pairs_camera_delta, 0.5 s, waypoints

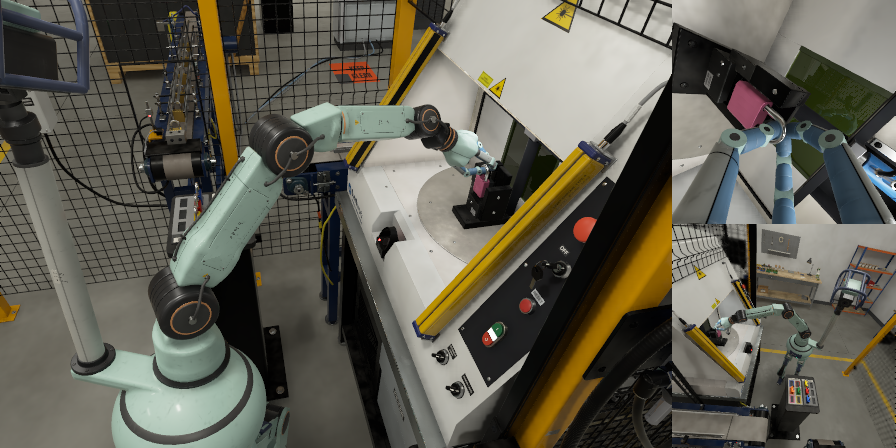R 392 -150 1156, 80 33 51, 57 -70 -44, 5, tips 0 -12 147, 8 5 146, -9 5 146. Base. Camera 929, 2 -77 -64

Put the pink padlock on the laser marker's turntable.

position x=+40 y=-3 z=+9 rotation rx=+0.0 ry=+0.1 rz=-0.1 grip=-2 thumb thumb_x=+0 thumb_y=+2 thumb_z=-1 index index_x=+0 index_y=+0 index_z=+0 middle middle_x=+0 middle_y=+0 middle_z=+0 | base forward=+0 left=+0 turn_left=+0.0
